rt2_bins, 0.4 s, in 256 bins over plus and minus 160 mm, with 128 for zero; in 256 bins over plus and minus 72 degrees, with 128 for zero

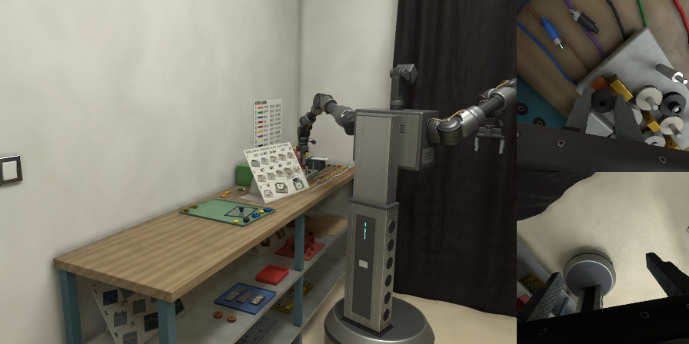R 568 -274 256, 0 0 -100, 0 -100 0, 110. L 315 802 82, 0 -1 -100, -55 -84 0, 29. Base. Camera -1896 -1036 612, 68 70 -20, 72 -70 0

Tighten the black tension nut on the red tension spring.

0 128 128 128 128 128 128 0 128 128 128 128 128 114 255 128 128 128
